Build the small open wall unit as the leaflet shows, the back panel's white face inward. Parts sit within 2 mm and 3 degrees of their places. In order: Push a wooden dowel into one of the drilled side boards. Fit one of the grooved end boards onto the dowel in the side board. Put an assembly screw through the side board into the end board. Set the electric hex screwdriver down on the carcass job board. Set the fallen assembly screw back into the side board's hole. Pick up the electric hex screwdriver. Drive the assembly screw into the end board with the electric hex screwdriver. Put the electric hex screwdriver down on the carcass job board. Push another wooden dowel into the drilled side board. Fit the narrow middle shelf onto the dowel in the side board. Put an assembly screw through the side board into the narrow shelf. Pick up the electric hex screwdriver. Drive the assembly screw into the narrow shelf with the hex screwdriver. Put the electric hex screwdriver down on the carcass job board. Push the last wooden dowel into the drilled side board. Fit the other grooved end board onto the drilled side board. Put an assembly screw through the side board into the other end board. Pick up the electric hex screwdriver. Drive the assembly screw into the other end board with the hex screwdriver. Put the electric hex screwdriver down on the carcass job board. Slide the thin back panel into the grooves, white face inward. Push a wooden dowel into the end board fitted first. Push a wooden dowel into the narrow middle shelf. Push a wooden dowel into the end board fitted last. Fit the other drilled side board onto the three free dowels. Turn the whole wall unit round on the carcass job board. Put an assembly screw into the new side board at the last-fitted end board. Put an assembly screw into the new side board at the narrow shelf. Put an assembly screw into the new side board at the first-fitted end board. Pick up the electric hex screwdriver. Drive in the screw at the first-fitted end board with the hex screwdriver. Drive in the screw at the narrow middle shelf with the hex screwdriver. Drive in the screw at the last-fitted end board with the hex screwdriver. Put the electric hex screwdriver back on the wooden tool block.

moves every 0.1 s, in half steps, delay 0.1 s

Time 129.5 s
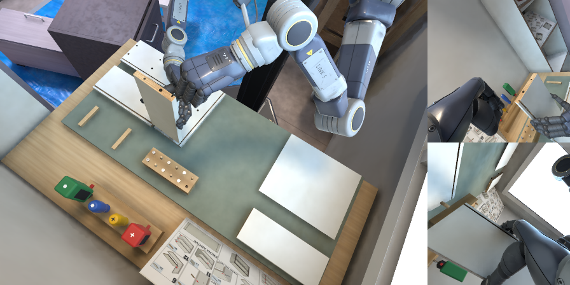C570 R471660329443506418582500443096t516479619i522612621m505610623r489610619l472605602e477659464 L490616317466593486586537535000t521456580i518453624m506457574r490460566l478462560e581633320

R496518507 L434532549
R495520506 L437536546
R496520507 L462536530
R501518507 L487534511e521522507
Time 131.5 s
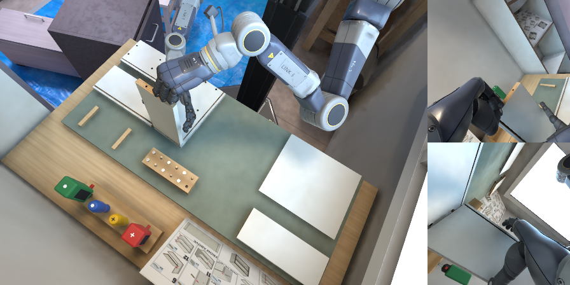C570 R472667330444505417583501444096t514471613i521621614m505622616r488622612l472618591e490664463 L477632327463592485585540534000t521456580i517449625m506457574r490460566l478462560e577641327

Rt501500500l500501500 L496546500i500504499
L494550499i501506498
L493554501
L493556501
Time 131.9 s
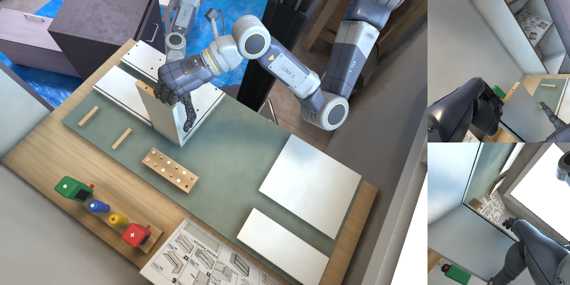C570 R472667330444505417583501444096t514472614i521621614m505622616r487623612l471619591e490664463 L477633327462591485585541534000t521456580i516447626m506457574r490460566l478462560e578642328

L493556501
Li501506498
L492548498
L492538498
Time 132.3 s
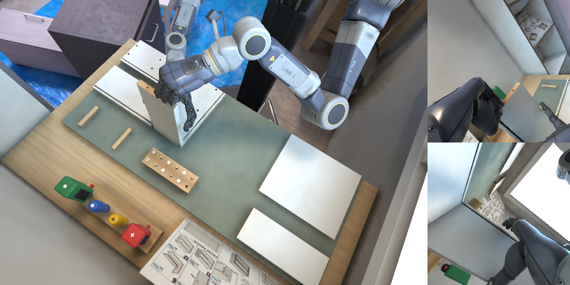C570 R472667330444505417583501444096t514472614i521621614m505622616r487623612l471618591e490664463 L477633327461591484584542534000t521456580i517449625m506457574r490460566l478462560e579643328

Ri500500501 L491520500i501506498
L493502501e505486487
L494488499i501504498
L497478501i501504498
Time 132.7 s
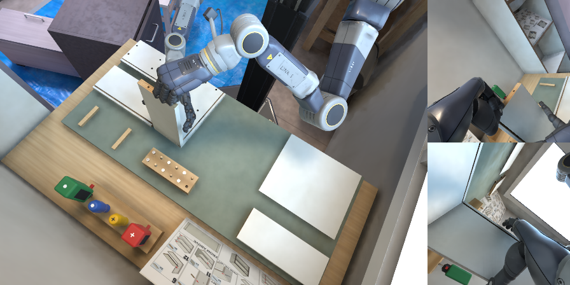C570 R472668329444505417583501444096t514472614i521622614m505622616r487623612l471618591e490664463 L477632327465593486586538535000t521456580i518455624m506457574r490460566l478462560e576639326

L500480504i500501499
Li500499501
hold
Li500498501
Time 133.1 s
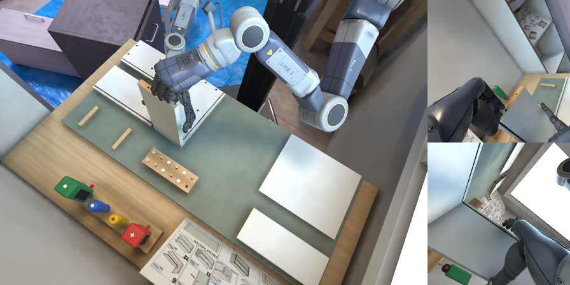C570 R472667329444505417583501444096t514472614i521621615m505622616r487623612l471618591e490664463 L477629327466593486586537535000t521457580i518456623m506457574r490460566l478462560e575638325

L498504504i499496501
L500510504i499497501
L500516504
L500518504
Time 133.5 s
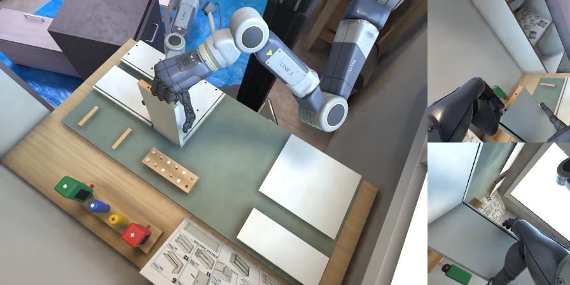C570 R472667329444505417583501444096t514472614i521621615m505622616r487623612l471618591e490664463 L477631327466593486586537535000t521456580i517452624m506457574r490460566l478462560e576639326

L498520504
L498520504
L499522502i500501500
L499528502
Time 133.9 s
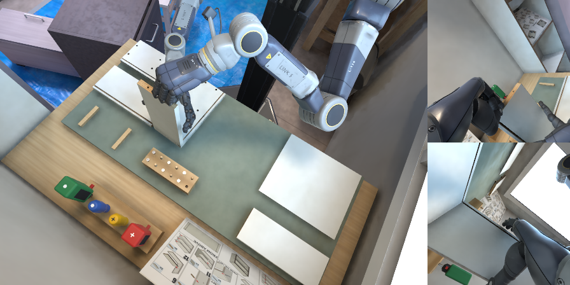C570 R472667330444505417583501444096t514472614i521621615m505622616r487623612l471618591e490664463 L477633327465592486586538534000t521456580i517451625m506457574r490460566l478462560e577641327

L497536501
L496542500
L496548500i500502499
L496552500i501504499
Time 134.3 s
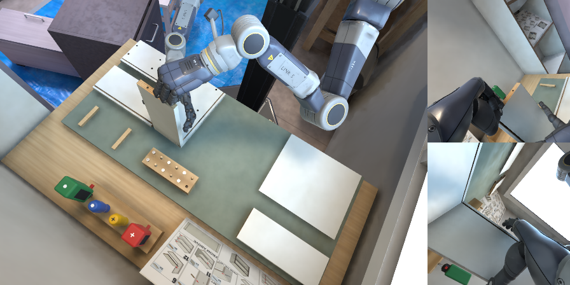C570 R472667330444505417583501444096t514472614i521621615m505622616r487623612l471618591e490664463 L477633327462591485585541534000t521456580i517449625m506457574r490460566l478462560e578642328

L494556499
Li501506498
hold
L490544502i501508498
